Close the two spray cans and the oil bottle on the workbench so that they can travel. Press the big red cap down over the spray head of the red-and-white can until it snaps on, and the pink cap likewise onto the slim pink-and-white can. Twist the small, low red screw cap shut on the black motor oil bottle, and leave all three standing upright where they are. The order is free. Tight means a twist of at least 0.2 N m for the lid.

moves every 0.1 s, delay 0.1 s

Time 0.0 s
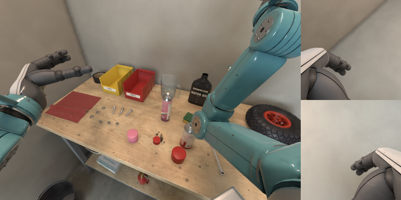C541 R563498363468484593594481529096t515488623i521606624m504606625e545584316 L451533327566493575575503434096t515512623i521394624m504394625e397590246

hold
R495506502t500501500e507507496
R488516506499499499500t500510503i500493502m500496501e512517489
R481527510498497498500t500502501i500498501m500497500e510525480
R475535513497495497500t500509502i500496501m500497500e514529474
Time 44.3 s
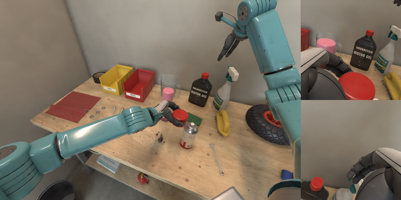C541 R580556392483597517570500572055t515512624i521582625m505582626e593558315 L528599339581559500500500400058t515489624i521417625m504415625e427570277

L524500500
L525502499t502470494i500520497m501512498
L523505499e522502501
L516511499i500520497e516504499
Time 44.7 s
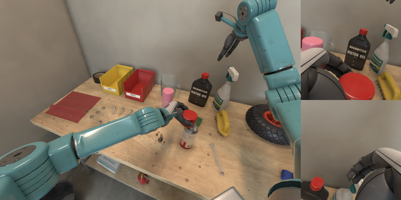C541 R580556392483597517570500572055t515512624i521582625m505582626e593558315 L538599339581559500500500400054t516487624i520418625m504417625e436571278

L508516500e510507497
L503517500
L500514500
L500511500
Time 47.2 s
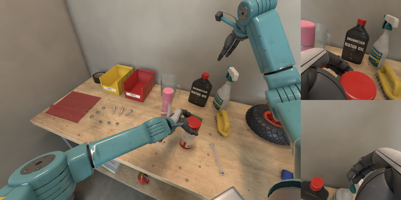C541 R580556392483597517570500572055t515512624i521582625m505582626e593558315 L543610339581559500500500400078t517500625i522407626m505406625e442576275

L493492499500498500500
L485483498500495500500m500499500e482499500
L479474494500494500500e475498500
L476467489500493500500e472496499
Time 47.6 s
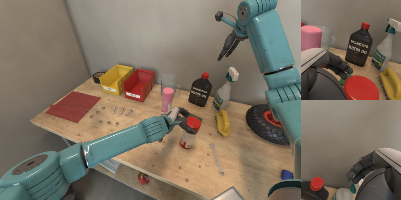C541 R580556392483597517570500572055t515512624i521582625m505582626e593558315 L538605338581559504505500400080t516501624i521405626m504406625e439576275

L477466483500493500500e471489501
L479467479500493500500e474487502
L480469475500493500500e476486502
L481469474500494500500e478481503
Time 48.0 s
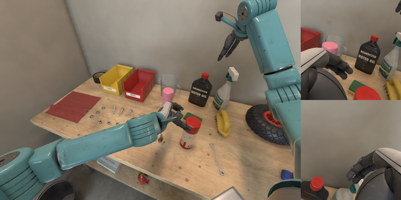C541 R580556392483597517570500572055t515512624i521582625m505582626e593558315 L529591331580559513515500401080t515501624i521405626m504406625e427573276

L484472476500495500500e483481503
L487476480499496500500
L490482485499497500500
L493487490500498500500
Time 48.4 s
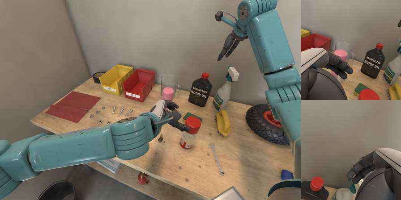C541 R580556392483597517570500572055t515512624i521582625m505582626e593558315 L521578321579558519523500403080t515501624i521405626m504406625e419566276

L496494494
hold
hold
hold
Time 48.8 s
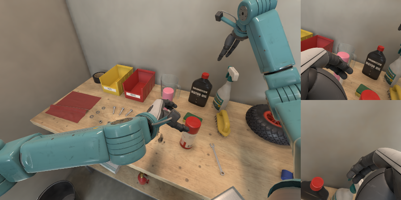C541 R580556392483597517570500572055t515512624i521582625m505582626e593558315 L520577320579558520524500403080t515501624i521405626m504406625e418566276

hold
hold
hold
hold
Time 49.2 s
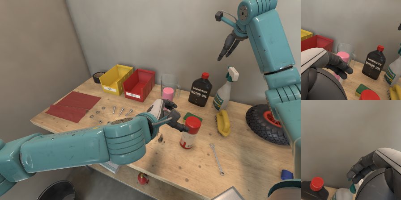C541 R580556392483597517570500572055t515512624i521582625m505582626e593558315 L520577320579558520524500403080t515501624i521405626m504406625e418566276

hold
hold
hold
hold
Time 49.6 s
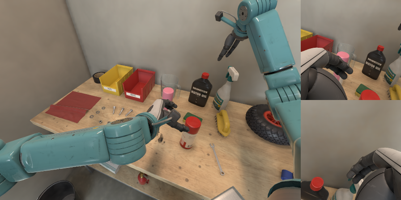C541 R580556392483597517570500572055t515512624i521582625m505582626e593558315 L520577320579558520524500403080t515501624i521405626m504406625e418566276

done
